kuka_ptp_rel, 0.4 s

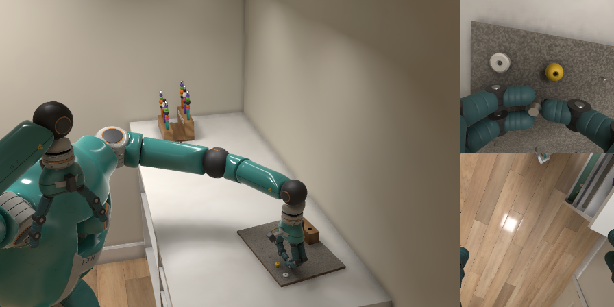R joints 170 100 -90 121 140 -116 4, 279 -284 1166, -1 0 -100, 47 88 0, 126, tips 0 -75 146, 12 74 147, -12 74 147. L joints 99 42 -57 55 -104 95 171, 655 189 823, -2 0 -100, -75 67 1, 4, tips 0 11 129, 12 -10 130, -12 -10 130. Torso joints 391. Base. Camera 874 -1064 1772, -27 86 -43, 95 30 0

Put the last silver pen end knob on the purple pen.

R: PTP_REL {A1 0.01, A2 -0.08, A3 0.00, A4 0.00, A5 0.03, A6 0.04, A7 0.06}
L: PTP_REL {A1 2.19, A2 3.99, A3 0.85, A4 4.73, A5 2.64, A6 3.83, A7 -11.75}
L: GRIP(0.0)
